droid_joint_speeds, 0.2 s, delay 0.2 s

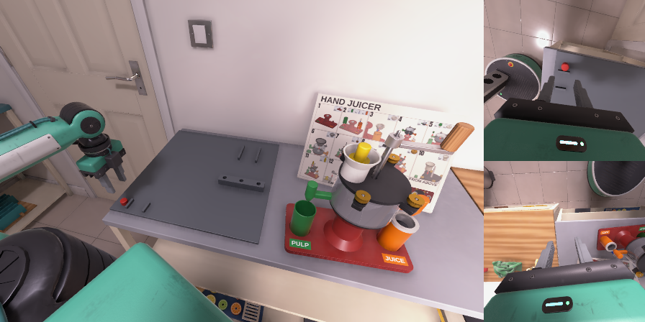R joints 120 60 -93 95 -72 111 -172, 545 -389 362, 0 0 -100, -50 87 0, 43. L joints 104 120 -100 121 86 -96 -65, 265 613 104, 0 -1 -100, 92 38 -1, 40. Torso joints 545. Base. Head 36 40. Camera 121 51 566, 62 45 -64, 59 -81 0

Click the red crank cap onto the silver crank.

[0.00, 0.00, 0.00, 0.00, 0.00, 0.00, 0.00, 0.61, -0.04, 0.00, -0.14, -0.03, -0.07, 0.18, -0.03, 0.64, -0.001, 0.000, 0.000, 0.00, 0.00, 0.00]
